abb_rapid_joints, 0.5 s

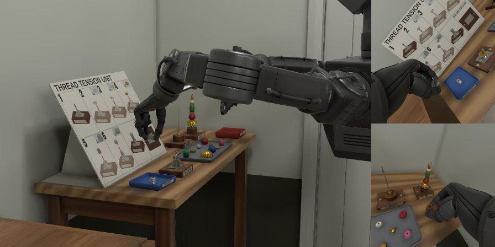R joints 88 60 -85 100 57 -65 90, 622 -281 118, 24 34 -91, 82 -57 0, 5, tips 13 27 104, 13 51 105, 6 38 53, -9 36 47, -18 35 43. L joints 128 71 -122 118 75 -62 50, 507 296 139, 0 0 -100, -100 2 0, 14, tips 13 -27 104, 20 -54 105, 5 -53 104, -8 -36 47, -18 -35 43. Torso joints 645. Base. Camera -281 1354 409, 54 -83 -18, -84 -54 0
T_ROB_R: MoveAbsJ [88.5,59.6,-84.5,99.8,56.9,-64.9,89.9], vmax, fine, tool0;
T_ROB_R: g_MoveTo 4.9;
T_ROB_R: Set_thumb [13.0,27.2,104.1];
T_ROB_R: Set_index [13.0,51.3,104.9];
T_ROB_R: Set_middle [5.6,38.0,52.6];
T_ROB_R: Set_ring [-8.8,35.7,46.9];
T_ROB_R: Set_little [-18.3,34.8,43.1];
T_ROB_L: MoveAbsJ [128.1,70.6,-122.2,118.2,74.7,-62.0,50.3], vmax, fine, tool0;
T_ROB_L: g_MoveTo 13.5;
T_ROB_L: Set_thumb [13.1,-27.3,103.9];
T_ROB_L: Set_index [19.8,-54.0,105.3];
T_ROB_L: Set_middle [5.4,-52.8,104.0];
T_ROB_L: Set_ring [-8.4,-35.8,47.3];
T_ROB_L: Set_little [-18.1,-34.8,42.9];
Set_torso [645.4];
Set_base [0.0,0.0,0.0];

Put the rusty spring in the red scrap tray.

T_ROB_R: MoveAbsJ [83.7,61.6,-87.4,85.6,51.1,-56.3,97.9], vmax, fine, tool0;
T_ROB_R: g_MoveTo 0.0;
T_ROB_R: Set_thumb [13.8,36.9,101.2];
T_ROB_R: Set_index [14.8,41.3,101.5];
T_ROB_R: Set_middle [5.6,37.4,53.3];
T_ROB_R: Set_ring [-9.0,35.9,46.6];
T_ROB_R: Set_little [-18.0,34.8,43.1];
T_ROB_L: MoveAbsJ [128.2,70.6,-122.1,118.1,74.9,-62.2,50.2], vmax, fine, tool0;
T_ROB_L: g_MoveTo 0.0;
T_ROB_L: Set_thumb [14.7,-42.9,98.6];
T_ROB_L: Set_index [18.2,-44.7,102.0];
T_ROB_L: Set_middle [5.1,-46.8,101.9];
T_ROB_L: Set_ring [-8.6,-35.2,46.9];
T_ROB_L: Set_little [-17.8,-34.8,42.9];
Set_torso [643.7];
